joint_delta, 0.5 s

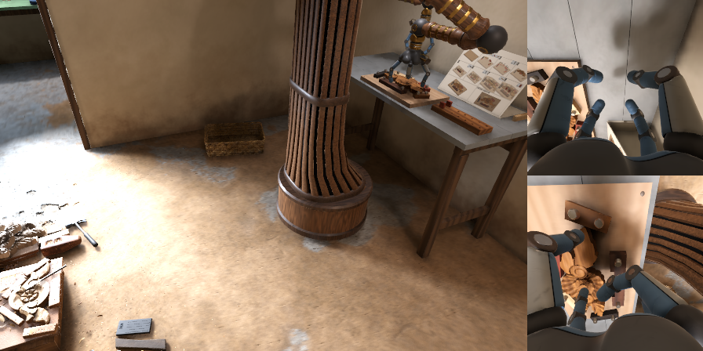R joints 49 63 -122 133 49 -88 -41, 377 -100 90, 0 0 -100, -69 72 0, 141, tips 0 -82 179, -27 0 130, 0 79 180, -103 0 181. L joints 44 71 -99 95 70 -83 -80, 687 194 142, 0 0 -100, 70 71 0, 67, tips 0 43 179, 43 0 179, 0 -44 179, -44 0 179. Torso joints 464. Base. Camera -1059 -1568 808, 31 75 -58, 93 -37 1

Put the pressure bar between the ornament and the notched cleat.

R638504540462562485595504t500500500i500500491m500503500r480500491 L500499499499499501499500t500500500i500500500m500500500r501500500 T501 B500500500
